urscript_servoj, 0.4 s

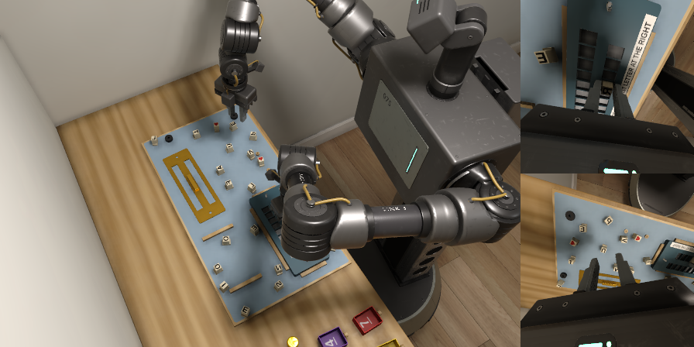R joints -45 138 38 129 -56 14 131, 422 -330 991, 0 0 -100, -58 81 0, 31. L joints 99 -7 -112 111 -65 0 -55, 373 -22 863, 0 -1 -100, -99 -15 0, 22. Torso joints 715. Base. Camera 655 539 2061, -18 -51 -84, -94 34 -1
servoj([-0.7825, 2.4117, 0.6637, 2.2446, -0.9809, 0.2488, 2.2795]) # right
rq_move(184) # right
servoj([1.7232, -0.1285, -1.9524, 1.9336, -1.1377, 0.0011, -0.9577]) # left
rq_move(203) # left
set_torso([0.715])
set_base([0.000, 0.000, 0.0000])

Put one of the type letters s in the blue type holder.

servoj([-0.7822, 2.4118, 0.6639, 2.2456, -0.9809, 0.2485, 2.2805]) # right
servoj([1.7344, -0.1259, -1.9423, 1.9406, -1.1419, 0.0134, -0.9517]) # left
rq_move(184) # left
set_base([0.000, 0.000, -0.0005])
